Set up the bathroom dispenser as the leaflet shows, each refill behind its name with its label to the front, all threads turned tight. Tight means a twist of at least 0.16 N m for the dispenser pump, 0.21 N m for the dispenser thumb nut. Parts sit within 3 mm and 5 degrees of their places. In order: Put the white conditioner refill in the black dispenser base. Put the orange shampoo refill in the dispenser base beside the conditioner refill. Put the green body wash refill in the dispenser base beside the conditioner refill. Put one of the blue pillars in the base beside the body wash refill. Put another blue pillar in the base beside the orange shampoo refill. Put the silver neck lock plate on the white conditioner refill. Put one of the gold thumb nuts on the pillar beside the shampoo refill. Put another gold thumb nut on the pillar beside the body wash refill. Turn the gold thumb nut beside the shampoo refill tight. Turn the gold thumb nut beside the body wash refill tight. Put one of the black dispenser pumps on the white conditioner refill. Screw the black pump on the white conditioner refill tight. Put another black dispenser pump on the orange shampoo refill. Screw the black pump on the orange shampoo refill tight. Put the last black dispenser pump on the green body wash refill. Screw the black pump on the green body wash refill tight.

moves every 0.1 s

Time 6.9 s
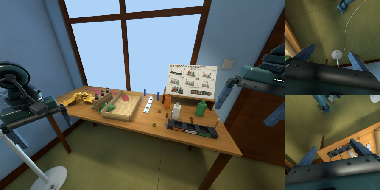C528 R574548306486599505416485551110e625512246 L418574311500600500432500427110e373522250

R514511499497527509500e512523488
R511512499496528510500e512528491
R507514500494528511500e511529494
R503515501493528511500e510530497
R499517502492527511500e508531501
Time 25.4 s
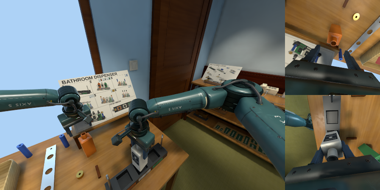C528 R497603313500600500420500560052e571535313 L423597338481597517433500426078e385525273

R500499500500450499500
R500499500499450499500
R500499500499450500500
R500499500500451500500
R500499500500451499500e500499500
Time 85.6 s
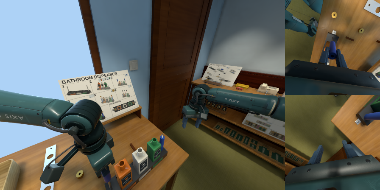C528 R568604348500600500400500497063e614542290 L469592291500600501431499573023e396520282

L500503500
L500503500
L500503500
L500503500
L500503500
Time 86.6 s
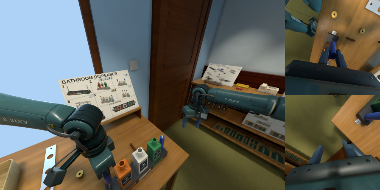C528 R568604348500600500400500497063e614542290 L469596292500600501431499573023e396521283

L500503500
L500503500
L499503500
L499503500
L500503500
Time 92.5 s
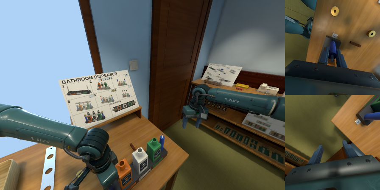C528 R568604348500600500400500497063e614542290 L469615292500600500431499572023e399532289

hold
L500500500
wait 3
L500500500500500500510
hold
hold
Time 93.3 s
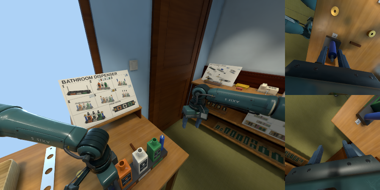C528 R568604348500600500400500497063e614542290 L469615291500600500431499572033e399532289

hold
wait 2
L500488500
L499475500
L497462502
L492458506
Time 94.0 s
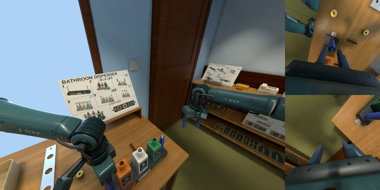C528 R568604348500600500400500497063e614542290 L468603292500600501431499572033e397527286

L481469515
L470487524
L464506529e478508481
L465518528
L474519521
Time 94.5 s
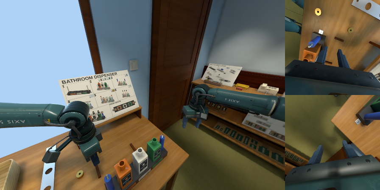C528 R568604348500600500400500497063e614542290 L453602305500600500431500572033e386528276

L483516513
L492509506
hold
hold
hold
B498499505
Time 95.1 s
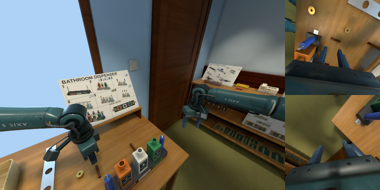C528 R568604348500600500400500497063e614542290 L450605307499600500431499572033e384531275

B494498518
B488496536
B483493551
B480491560
B480491562
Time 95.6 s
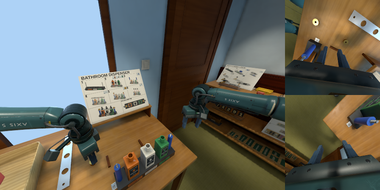C528 R568604348500600500400500497063e614542290 L450605307499600500431499572033e384531275

B481492557
B485494545
B491497527
hold
hold
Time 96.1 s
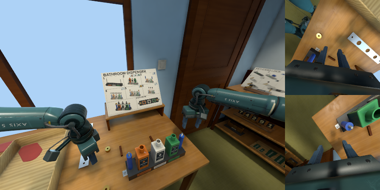C528 R568604348500600500400500497063e614542290 L450605307499600500431499572033e384531275

hold
hold
hold
hold
R499499510 L495499506500496500532
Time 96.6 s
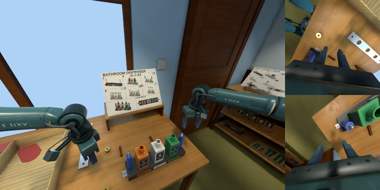C528 R568604349500600500400500497063e614542290 L450605307499600500430499572033e384531275

R498497521 L489498513500491500500
R496495532 L483502520500486500500
R495494536 L479506524500483500500
R496495530 L477508526500482500500
R498497521 L477509526500482500500
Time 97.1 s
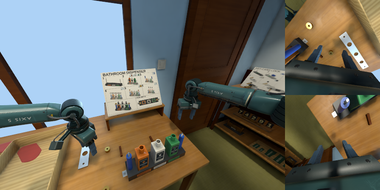C528 R567602364500600499400500497063e605541299 L440607319499600500413500550065e382533274

R500499510 L478509525500482500500
R500500503 L479509525500482500500
L479509526500482500500
L478508526501482500500e503501504
L478509526501482500500
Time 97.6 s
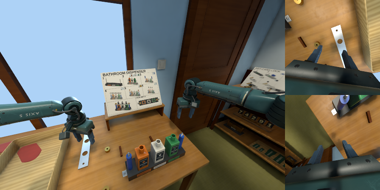C528 R567601366500600500400500497063e603541300 L428612333500600500402500518065e383536275

L478509525500482500500
L478511525500482500500
L479512525500482500500
L480516524500482500500
L482519522501482500500
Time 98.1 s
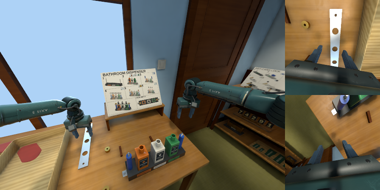C528 R567601366500600500400500497063e603541300 L417619346500600499401500485065e387540280

L484524518501482500500
L488527513500483500500
L493525507500489500500
L498519503501495500500
L500511500
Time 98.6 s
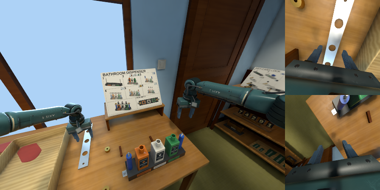C528 R567601366500600500400500497063e603541300 L413631351501600500407500464065e390547284

L500504500
hold
hold
L499515502
L498528505499501501460
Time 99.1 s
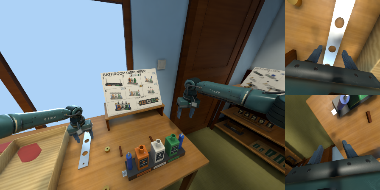C528 R567601366500600500400500497063e603541300 L413635351500600500406500465065e391549285

L498523504499501501460
L499507502500501500460
hold
hold
L500500500500500500460
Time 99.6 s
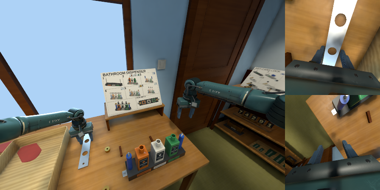C528 R567601366500600500400500497063e603541300 L413639352500600500406500466046e393552286

L500500500500500500460
L500500500500500500460
L500500500500500500490
L500500500500500501490
L500500500500500500490
hold
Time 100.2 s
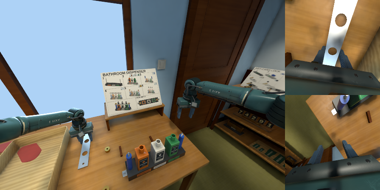C528 R567601366500600500400500497063e603541300 L413639352500600500406500466044e393552287

hold
hold
hold
L500486500
L501470499500501500500
L504454497501505500500
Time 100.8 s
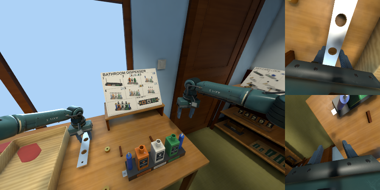C528 R567601366500600500400500497063e603541300 L413633352500600500406500467044e392549285

L507448492500510500500e490471490
L514449485500515500500e490470488
L521454477500517500500
R500500500 L528461471500518500500
L533465469500518500500
